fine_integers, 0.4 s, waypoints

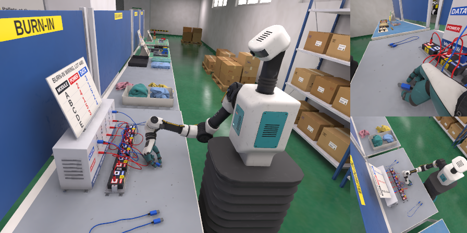R 387 -190 864, -51 39 -77, 61 79 0, 15, tips 16 26 124, 15 68 125, 7 44 74, -10 40 66, -21 39 59. Base. Camera 402 738 1619, -9 -89 -44, -100 6 8
38717,-19000,86367,-7985,-23309,-2909,1526,1583,2559,12402,1540,6775,12498,664,4395,7381,-975,4017,6575,-2102,3877,5937,0,0,0

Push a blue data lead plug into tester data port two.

38717,-19004,86226,-7983,-23311,-2919,668,1521,3165,12415,1549,6290,12505,660,4348,7322,-985,4086,6536,-2071,3882,5940,0,7,1
